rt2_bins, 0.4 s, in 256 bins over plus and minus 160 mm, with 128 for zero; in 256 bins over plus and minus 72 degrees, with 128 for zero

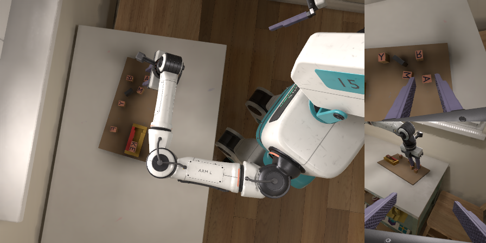R 357 -213 283, 52 63 -57, 78 -63 1, 128. L 568 176 75, 32 16 -93, 43 -90 -1, 44. Camera 305 345 1302, 5 -9 -99, -80 -60 2

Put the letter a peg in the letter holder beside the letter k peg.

0 128 128 128 128 128 128 0 129 126 124 128 128 126 168
